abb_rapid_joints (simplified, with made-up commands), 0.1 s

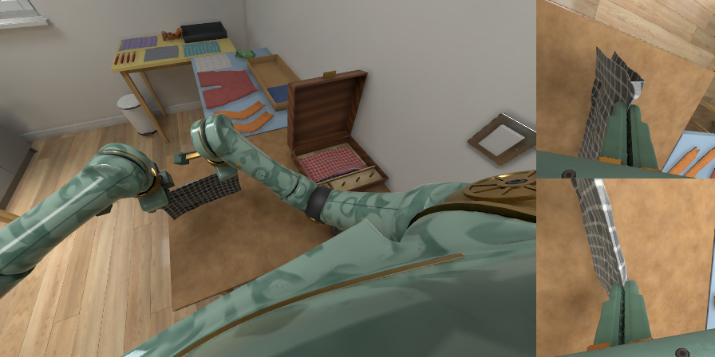R joints 36 3 -39 108 129 149 -112, 469 -57 185, 37 1 -93, 93 4 37, 2. L joints 60 30 -69 115 84 -121 25, 463 111 186, 38 1 -93, 93 3 38, 2. Torso joints 394. Base. Camera 112 -32 619, 51 -25 -82, -45 -89 0
T_ROB_R: MoveAbsJ [36.0,2.8,-38.6,108.0,128.6,149.1,-111.6], v10, fine, tool0;
T_ROB_R: g_MoveTo 1.8;
T_ROB_L: MoveAbsJ [60.5,30.4,-68.8,114.6,83.7,-120.9,24.5], v10, fine, tool0;
T_ROB_L: g_MoveTo 1.6;
Set_torso [393.7];
Set_base [0.0,0.0,0.0];

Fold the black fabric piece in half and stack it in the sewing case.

T_ROB_R: MoveAbsJ [36.8,4.3,-38.1,110.9,129.9,149.0,-113.9], v150, fine, tool0;
T_ROB_R: g_MoveTo 0.0;
T_ROB_L: MoveAbsJ [62.7,29.6,-70.5,117.6,85.5,-125.5,33.5], v150, fine, tool0;
T_ROB_L: g_MoveTo 0.0;
Set_base [0.0,0.1,0.0];
